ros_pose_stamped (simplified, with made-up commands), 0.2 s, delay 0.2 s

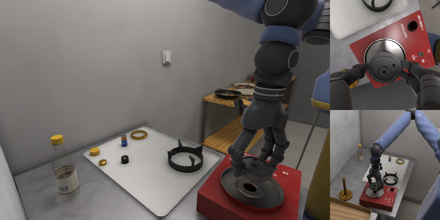R 622 -126 161, 0 0 -100, -99 16 0, 78, tips 0 -53 176, 15 47 178, -15 48 178. Base. Camera 1019 71 446, -50 -80 -33, -85 53 -1
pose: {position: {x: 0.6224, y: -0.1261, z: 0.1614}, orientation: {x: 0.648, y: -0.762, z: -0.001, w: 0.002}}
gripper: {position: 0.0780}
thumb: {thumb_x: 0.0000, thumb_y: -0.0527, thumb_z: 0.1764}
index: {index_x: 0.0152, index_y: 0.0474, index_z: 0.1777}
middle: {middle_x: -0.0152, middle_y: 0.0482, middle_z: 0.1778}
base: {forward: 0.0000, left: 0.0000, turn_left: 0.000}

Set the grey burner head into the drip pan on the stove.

pose: {position: {x: 0.6203, y: -0.1272, z: 0.1347}, orientation: {x: 0.648, y: -0.762, z: -0.001, w: 0.002}}
gripper: {position: 0.0631}
thumb: {thumb_x: 0.0000, thumb_y: -0.0293, thumb_z: 0.1727}
index: {index_x: 0.0152, index_y: 0.0276, index_z: 0.1747}
middle: {middle_x: -0.0152, middle_y: 0.0283, middle_z: 0.1748}
base: {forward: 0.0000, left: 0.0001, turn_left: 0.000}
